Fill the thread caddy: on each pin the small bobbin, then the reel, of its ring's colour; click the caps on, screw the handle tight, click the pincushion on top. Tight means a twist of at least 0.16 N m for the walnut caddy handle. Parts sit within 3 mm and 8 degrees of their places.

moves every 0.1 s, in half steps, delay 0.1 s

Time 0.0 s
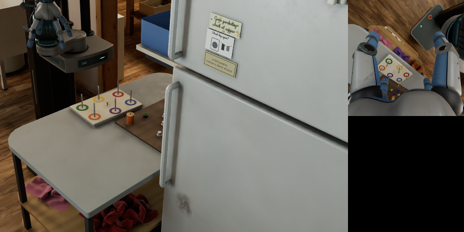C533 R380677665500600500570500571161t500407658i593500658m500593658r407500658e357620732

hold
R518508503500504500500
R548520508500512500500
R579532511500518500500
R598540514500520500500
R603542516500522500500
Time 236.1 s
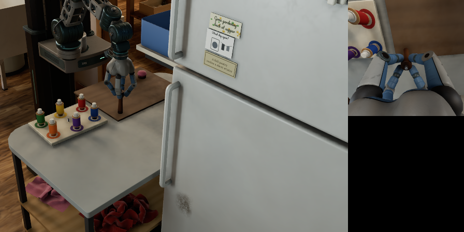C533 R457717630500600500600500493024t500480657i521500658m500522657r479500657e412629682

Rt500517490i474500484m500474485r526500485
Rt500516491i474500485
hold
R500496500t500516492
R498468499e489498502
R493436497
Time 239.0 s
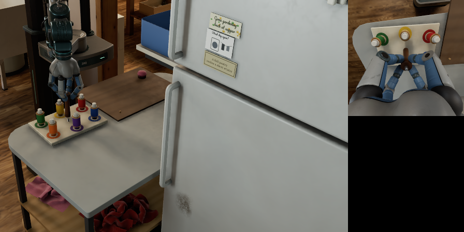C533 R408709605500600500600500493023t500480656i521500657m500522657r479500657e388629673

R503520499
R500518500
R497514501
R497510501
R497506501
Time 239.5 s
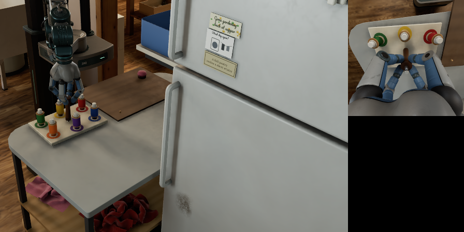C533 R408714605500600500600500493023t500480656i521500657m500522657r479500657e388630672

hold
hold
R500502500500526500500t500514493i476500487m500476487r524500487
R500502500500556500500i477500487m500478487r523500487e499502497
R500502500500584500500t500513494i478500488m500478488r522500488
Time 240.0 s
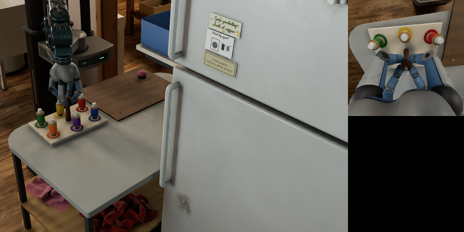C533 R407714606500600500598500480023t500480657i521500657m500521657r479500657e387630673

R500502500500602500500m500479488r521500488
R502502501502612501500i479500489m500479489r521500489
R503502499502612501500
R501502498500612500500t500512494m500480489r520500489
R500502500500612500500i480500489
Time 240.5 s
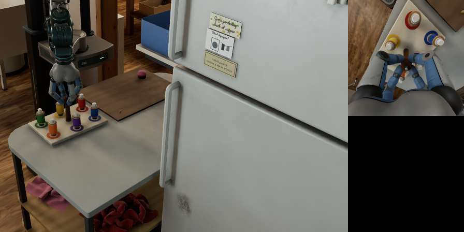C533 R407714606500600500542500409023t500480657i521500657m500522656r479500657e390629673

R500502500500612500500
R501502498500612500500
R501502498500612500500
R500502500500612500500e506500500
R498502499500612500500
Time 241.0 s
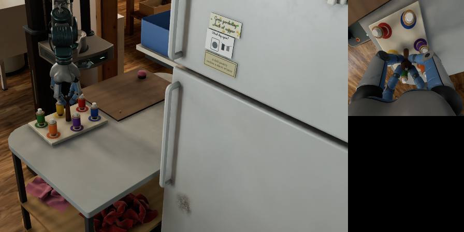C533 R408714606500600500445500417023t500480657i521500657m500522656r479500657e394628673

R498502499500610500500
R498502499500610500500
R498502499500612500500
R498502499500612500500
R498502499500612500500
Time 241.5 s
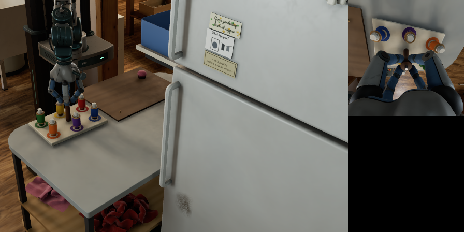C533 R408714606500600500400500503023t500480657i521500657m500522656r479500657e397628674

R498500499500612500500
R497500501500610500500
R497500501500594500500
R499500502500572500500
R499500502499542502500
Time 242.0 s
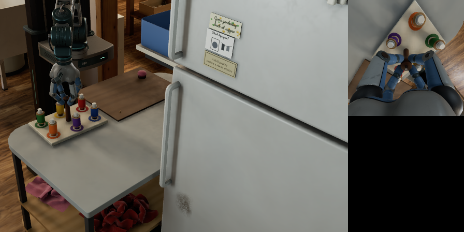C533 R408714605500600500442500582023t500480657i521500657m500522656r479500657e400629674

hold
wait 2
Rt500506497i490500495m500490495r510500495
R499502502t500499500i501500500m500499500r501500500
Rt500498500i502500500m500502500r498500500
Rt500497500i503500500m500503500r497500500
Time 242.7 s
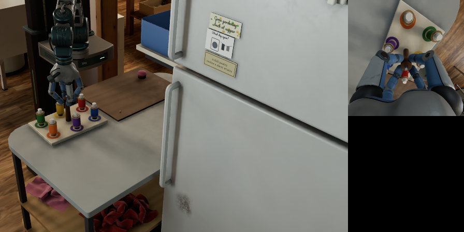C533 R408714606500600500453500588026t500478657i523500657m500523657r478500657e401629675

hold
Rm500501500
R500500500500486500500m500499500
R500500500500460500500e486498497
R500500500500430500500
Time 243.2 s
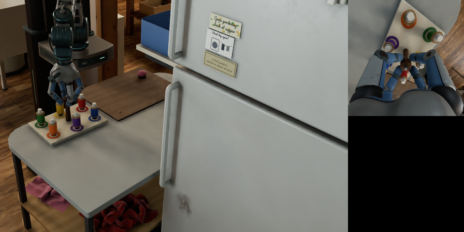C533 R408714606499600500442500582029t500476657i525500657m500524656r476500657e400629674

R498500499501408498500t500499500i501500500m500501500r499500500
R500500500501396498500
R500500500500390500500t500499500
R500500500500390500500t500499500
R502500501500390500500m500501501r499500501
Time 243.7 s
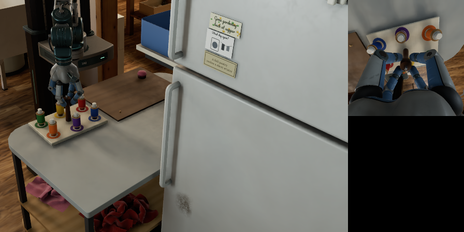C533 R407714606500600500400500503031t500475657i526500657m500525657r475500657e396628674

R500500500500390500500
R498498499500390500500i501500500
R500498500500390500500
R500500500500392500500
R500500500500392500500
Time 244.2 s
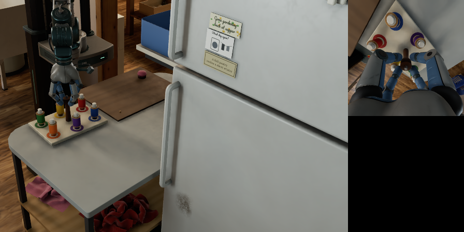C533 R407714606500600500444500417033t500474657i526500657m500526657r474500658e393628674

R500500500502390501500
R500500500502390501500
R500500500500390500500e481504495
R500500500500390500500
R498500499500392500500
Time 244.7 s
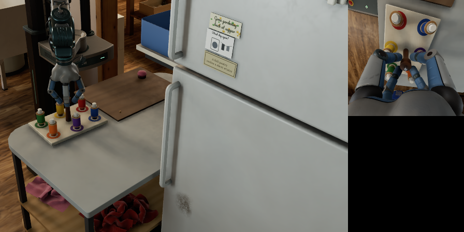C533 R407714606500600500540500408033t500474657i526500657m500526657r474500658e390629673

R502500501500390500500
R502500501500390500500
R500500500500390500500
R500500500500392500500
R500500500500390500500
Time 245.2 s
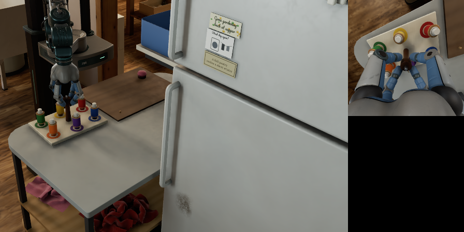C533 R408714606500600500599500484033t500474657i526500657m500526657r474500658e387630672

R500498500500390500500
R500500500500390500500
R500500500500392500500
R500500500500400500500
R500500500500416500500
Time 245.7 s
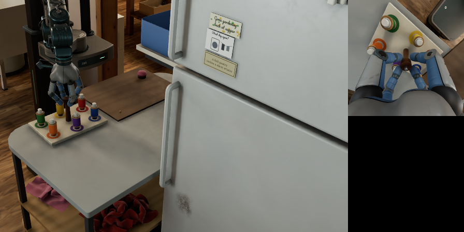C533 R407714605500600500568500573033t500474657i526500657m500526657r474500658e385631672

R500500500500444500500
R500500500500474500500
hold
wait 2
Rt500504500i496500500m500495500r506500499
hold
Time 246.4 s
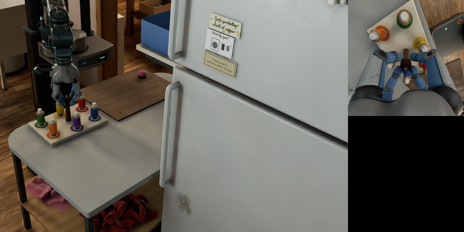C533 R407714606500600500548500588033t500474657i526500657m500526657r474500658e385632672

Rt500504500i496500500m500495500r505500500
Rt500499500i496500500m500499500r499500500
Rt500502499i497500499m500496498r503500498
Rt500507497i490500495m500488494r512500494
R500500500500514500500t500510496i486500493m500484492r516500493
R500498500500540500500e497502501
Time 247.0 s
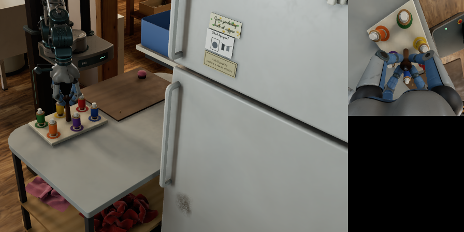C533 R408714606500600500551500586024t500478657i522500657m500521657r479500657e385632672

R500498500500568500500
R500498500500592500500t500509496i486500493m500484493r515500493
R500498500500606500500t500510495i484500492m500482491r517500491
R500498500500608500500t500512494i482500490m500480490r519500490
R500498500500608500500i481500490m500479489r520500490
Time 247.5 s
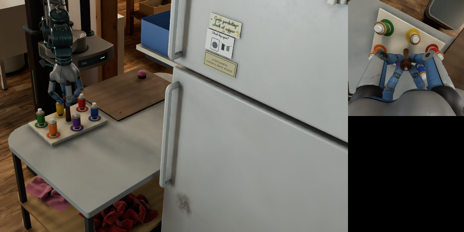C533 R408715605500600500597500523023t500479656i521500657m500521657r479500657e386631672

R499498502500610500500
R499498502500610500500
R500498500502610501500e504498500
R500498500502608501500
R500498500500608500500
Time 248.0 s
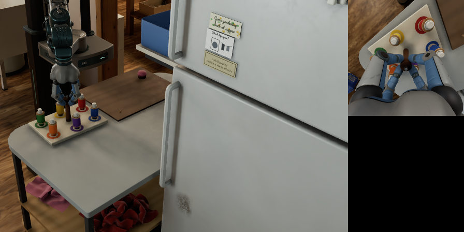C533 R407715605500600500572500431023t500479656i521500657m500521657r479500657e389630672

R499498502500610500500
R499498502500610500500
R500498500500610500500
R500498500500608500500
R500498500500608500500
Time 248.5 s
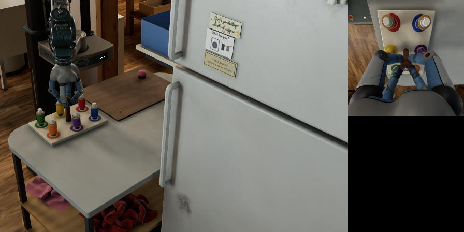C533 R407715605500600500481500402023t500479656i521500657m500521657r479500657e392629673

R500496500500610500500
R500496500500610500500
R500498500500608500500e506500502
R500496500500608500500
R500496500500610500500
